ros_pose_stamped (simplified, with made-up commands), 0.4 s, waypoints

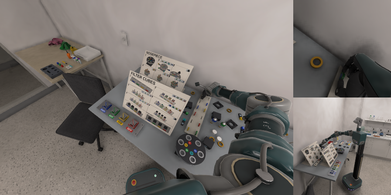R 543 -622 11, 0 0 -100, 67 -74 0, 10, tips 17 28 107, 18 63 108, 6 44 68, -10 40 61, -21 40 55. Base. Head -14 51. Camera 127 -25 679, 61 -15 -78, -24 -97 0
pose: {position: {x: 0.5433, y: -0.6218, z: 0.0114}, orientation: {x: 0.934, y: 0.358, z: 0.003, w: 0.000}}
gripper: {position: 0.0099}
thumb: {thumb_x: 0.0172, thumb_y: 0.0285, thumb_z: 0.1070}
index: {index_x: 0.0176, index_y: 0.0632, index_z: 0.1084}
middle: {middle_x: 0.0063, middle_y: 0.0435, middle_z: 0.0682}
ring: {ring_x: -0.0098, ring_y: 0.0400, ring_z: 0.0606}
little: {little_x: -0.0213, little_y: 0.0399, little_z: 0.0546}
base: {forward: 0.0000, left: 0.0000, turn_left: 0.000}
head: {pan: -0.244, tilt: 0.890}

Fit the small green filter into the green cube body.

pose: {position: {x: 0.5433, y: -0.6222, z: 0.0300}, orientation: {x: 0.932, y: 0.362, z: 0.002, w: -0.001}}
gripper: {position: 0.0000}
thumb: {thumb_x: 0.0172, thumb_y: 0.0343, thumb_z: 0.1044}
index: {index_x: 0.0186, index_y: 0.0554, index_z: 0.1050}
middle: {middle_x: 0.0063, middle_y: 0.0436, middle_z: 0.0632}
ring: {ring_x: -0.0098, ring_y: 0.0410, ring_z: 0.0576}
little: {little_x: -0.0215, little_y: 0.0413, little_z: 0.0512}
base: {forward: 0.0000, left: 0.0001, turn_left: 0.000}
